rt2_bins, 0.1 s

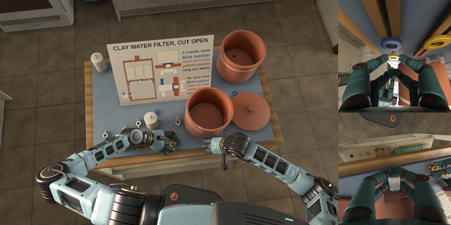R 359 16 886, 11 29 -95, -24 93 26, 0, tips 19 -5 130, 19 8 130, -19 18 131, -19 -18 131. L 349 166 863, 17 -74 -65, 98 22 0, 18, tips 18 15 130, 19 -20 131, -19 -6 131, -19 5 131. Base. Camera 122 144 1941, 31 7 -95, 20 -98 0

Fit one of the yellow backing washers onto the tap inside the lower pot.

0 128 128 128 128 128 128 255 128 128 128 128 128 128 128 128 128 128 128 128 129 128 135 129 133 131 247 128 128 128 128 128 128 128 128 128 128 129 127 128 128 128
